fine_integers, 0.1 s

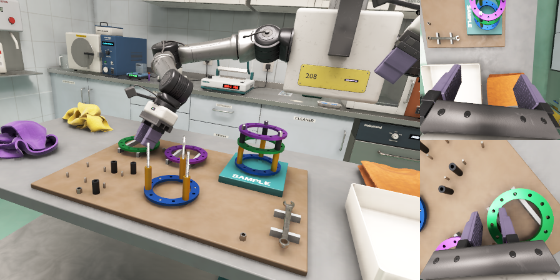R 474 -464 56, 47 -27 -84, -50 -87 0, 32. L 435 64 295, -7 -45 -89, -98 19 -1, 94. Camera 1055 -87 317, -89 -29 -34, -34 94 8
47369,-46390,5591,27809,-7401,8268,3162,43492,6432,29542,17561,-21272,4349,9400

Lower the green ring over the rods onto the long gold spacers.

47370,-46384,4791,27792,-7446,8274,3162,43489,6446,29547,17561,-21272,4348,9400
